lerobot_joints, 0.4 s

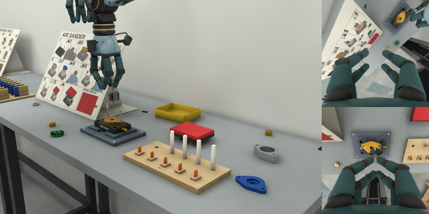R joints 80 19 -111 114 -109 73 9, 314 -13 1042, 0 -1 -100, 1 -100 1, 4, tips 19 -10 130, 19 10 131, -19 7 130, -19 -4 130. L joints 103 60 -101 129 -85 86 -72, 372 192 1212, 0 0 -100, -76 -65 0, 28, tips 18 22 131, 19 -22 131, -19 -22 131, -19 22 131. Torso joints 932. Base. Camera -238 -785 1258, 67 68 -29, 71 -70 -1
{"right_j1.pos": 79.7, "right_j2.pos": 18.7, "right_j3.pos": -110.6, "right_j4.pos": 113.5, "right_j5.pos": -109.2, "right_j6.pos": 73.4, "right_j7.pos": 9.2, "right_grip.pos": 4, "right_thumb_x.pos": 18.7, "right_thumb_y.pos": -10.2, "right_thumb_z.pos": 130.3, "right_index_x.pos": 18.6, "right_index_y.pos": 9.9, "right_index_z.pos": 130.6, "right_middle_x.pos": -18.6, "right_middle_y.pos": 7.2, "right_middle_z.pos": 130.5, "right_ring_x.pos": -18.6, "right_ring_y.pos": -3.7, "right_ring_z.pos": 130.4, "left_j1.pos": 102.8, "left_j2.pos": 60.3, "left_j3.pos": -100.9, "left_j4.pos": 129.0, "left_j5.pos": -85.3, "left_j6.pos": 86.2, "left_j7.pos": -71.9, "left_grip.pos": 25, "left_thumb_x.pos": 18.5, "left_thumb_y.pos": 22.3, "left_thumb_z.pos": 131.0, "left_index_x.pos": 18.6, "left_index_y.pos": -22.2, "left_index_z.pos": 131.4, "left_middle_x.pos": -18.6, "left_middle_y.pos": -22.5, "left_middle_z.pos": 131.2, "left_ring_x.pos": -18.6, "left_ring_y.pos": 22.4, "left_ring_z.pos": 131.2, "t1.pos": 932.3, "forward.pos": 0.0, "left.pos": 0.0, "turn_left.pos": 0.0}

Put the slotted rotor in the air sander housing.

{"right_j1.pos": 74.7, "right_j2.pos": 14.2, "right_j3.pos": -113.2, "right_j4.pos": 106.1, "right_j5.pos": -113.4, "right_j6.pos": 69.8, "right_j7.pos": 9.0, "right_grip.pos": 0, "right_thumb_x.pos": 18.7, "right_thumb_y.pos": -1.5, "right_thumb_z.pos": 126.4, "right_index_x.pos": 18.6, "right_index_y.pos": -5.0, "right_index_z.pos": 123.7, "right_middle_x.pos": -18.6, "right_middle_y.pos": -6.9, "right_middle_z.pos": 123.6, "right_ring_x.pos": -18.6, "right_ring_y.pos": 10.6, "right_ring_z.pos": 122.5, "left_j1.pos": 102.8, "left_j2.pos": 60.4, "left_j3.pos": -100.9, "left_j4.pos": 129.0, "left_j5.pos": -85.3, "left_j6.pos": 86.1, "left_j7.pos": -71.9, "left_grip.pos": 25, "left_thumb_x.pos": 18.5, "left_thumb_y.pos": 21.7, "left_thumb_z.pos": 130.4, "left_index_x.pos": 18.6, "left_index_y.pos": -21.8, "left_index_z.pos": 130.8, "left_middle_x.pos": -18.6, "left_middle_y.pos": -22.6, "left_middle_z.pos": 131.0, "left_ring_x.pos": -18.6, "left_ring_y.pos": 22.6, "left_ring_z.pos": 131.0, "t1.pos": 932.5, "forward.pos": -0.1, "left.pos": 0.0, "turn_left.pos": 0.0}
